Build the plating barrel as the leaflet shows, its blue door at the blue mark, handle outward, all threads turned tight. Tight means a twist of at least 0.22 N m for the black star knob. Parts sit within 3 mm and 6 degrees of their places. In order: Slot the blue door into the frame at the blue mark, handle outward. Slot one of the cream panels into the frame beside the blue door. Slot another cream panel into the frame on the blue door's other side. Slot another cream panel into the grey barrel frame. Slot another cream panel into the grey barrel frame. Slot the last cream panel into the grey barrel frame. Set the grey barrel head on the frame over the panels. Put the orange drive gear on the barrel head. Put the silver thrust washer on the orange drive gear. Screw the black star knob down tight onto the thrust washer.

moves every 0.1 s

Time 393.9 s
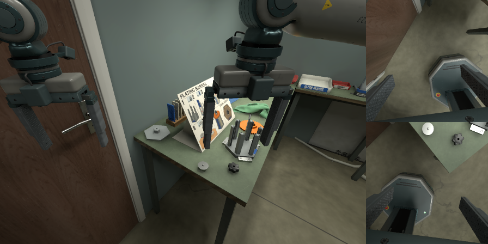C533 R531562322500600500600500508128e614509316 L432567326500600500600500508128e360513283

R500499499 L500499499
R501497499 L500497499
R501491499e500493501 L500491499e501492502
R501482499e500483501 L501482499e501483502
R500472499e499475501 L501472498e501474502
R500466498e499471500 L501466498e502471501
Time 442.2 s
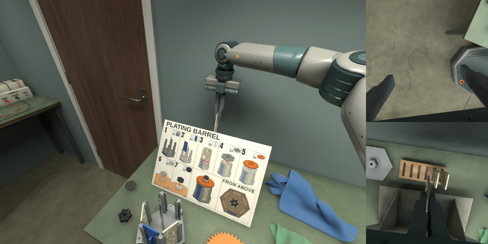C533 R538588399499600501591501458004e594527334 L364566304500600500600500508128e335537234

R487437469499495499500
R485439465499494500500
R483442461500493500500e497467487
R482446458500493500500e497468486
R478457451500492500500e499472487
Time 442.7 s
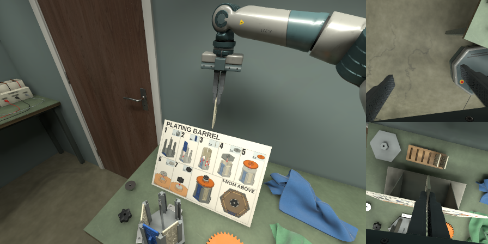C533 R532566387500600501594500466004e594513329 L364566304500600500600500508128e335537234

R475471445499491500500e501480489
R473489440499490500500e504487491
R472503438499489500500e504493494
R472516438499489501500e503498497
R472524439499489501500e501501500
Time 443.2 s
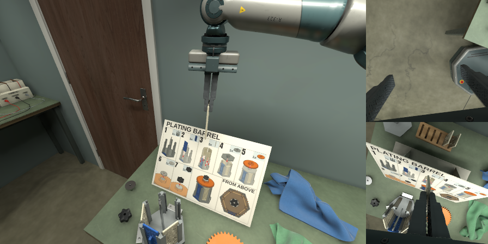C533 R519562361501600501598500481004e595506325 L364566305500600500600500508128e335537234

R473529441499490501500
R473531441499490501500
R473532441499490501500
R473532441499490501500e484503508
R473531441499490500500e479500508
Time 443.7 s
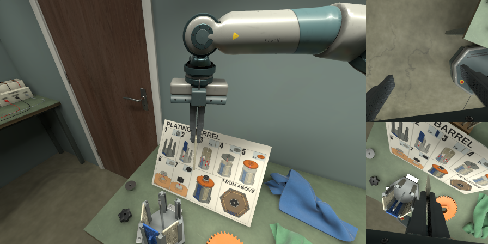C533 R508575337500600501600500495004e593507326 L364566305500600500600500508128e335537234

R473531441499490500500e474500509
R474532442499490500500e470502510
R475533446499491501500e468504511
R482533459499493501500
R489530474
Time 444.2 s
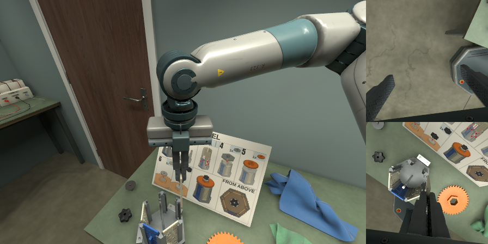C533 R499587318501600501600499507004e582507330 L364566305500600500600500508128e336537235

R496520488499498501500
R500510495
hold
R501500499
hold
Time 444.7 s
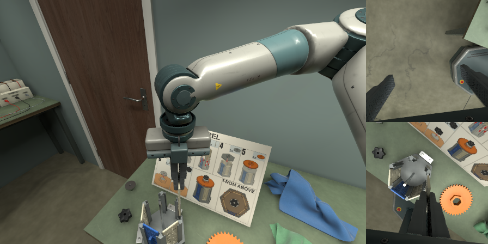C533 R497592315500600500600500509004e579510331 L364566305500600500600500508128e335537235

hold
R501499499
R501500499
R501504499
R501510499
R501514499
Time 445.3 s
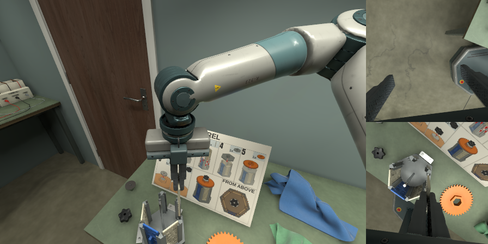C533 R497594315500600500600500509004e579510332 L364566305500600500600500508128e336537235

R501516499
R501517499
R501521499e495511506
R501530499e492515508
R501540499e491520510
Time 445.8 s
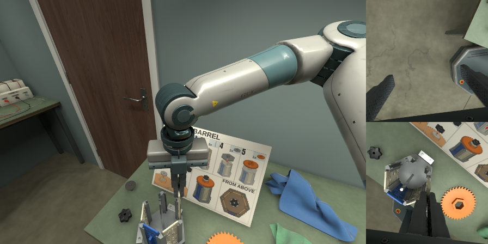C533 R497601315500600500600500509004e578515334 L364566305500600500600500508128e336537235

R501547499e489528513
R501549499e489531513
R501545499
R501539499
R501529499
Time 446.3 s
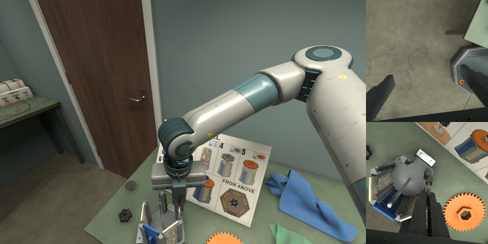C533 R497621315500600500600500509004e574526339 L364566305500600500600500508128e336537234

R501520499
R501511499
hold
R501501499
hold
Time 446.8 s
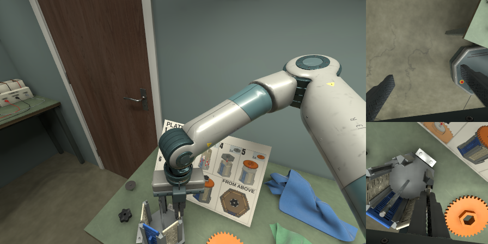C533 R497626315500600500600500509004e573530340 L364566305500600500600500508128e336537235

hold
R501501499500500500516
hold
hold
hold
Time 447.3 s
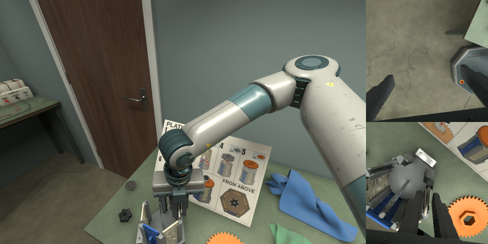C533 R497627315500600500600500509020e573530340 L364566305500600500600500508128e336537234

R501493500
R502484500
R505470506500501500500
R510457515500503500500e522474488
R518452528500505501500e534473484
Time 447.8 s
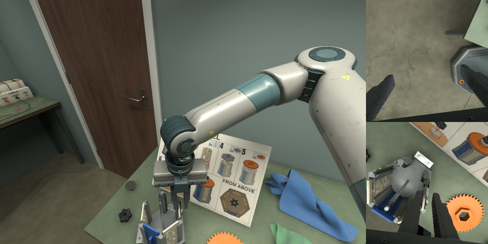C533 R499617318500600500600500507020e576525338 L364566305500600500600500508128e336537235

R525455539500507501500
R530462547500509501500
R532466552500510501500
R533468554500510501500
R534468554500510500500e532496487
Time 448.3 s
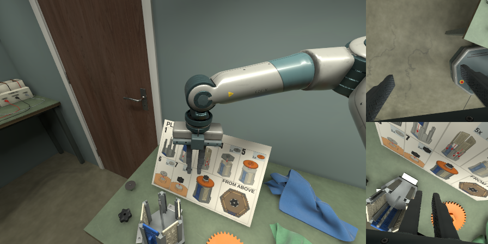C533 R510601338498600500600502494020e594520332 L364566305500600500600500508128e335537234

R534468553501510500500e526494487
R534468553501510500500e521493488
R533469553501510501500
R534470554501510501500
R534475556501511501500
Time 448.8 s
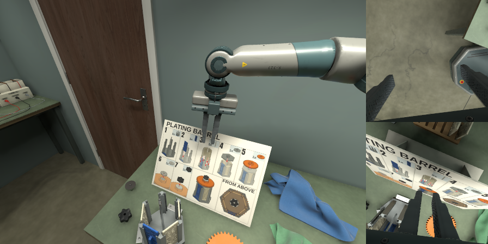C533 R522590358497600500598503481020e603518327 L364566305500600500600500508128e335537235

R535484557501511500500
R535498557501511500500e502510503
R535514556501511500500e500515506
R533528553501510501500
R531538550501509501500
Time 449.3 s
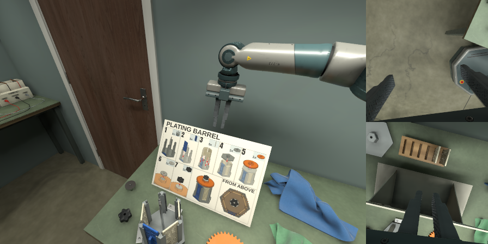C533 R537591384496600500594504465020e605522328 L364566305500600500600500508128e335537234

R529544546502509500500
R527548543502508500500
R523546535502507500500
R516541523
R508530512
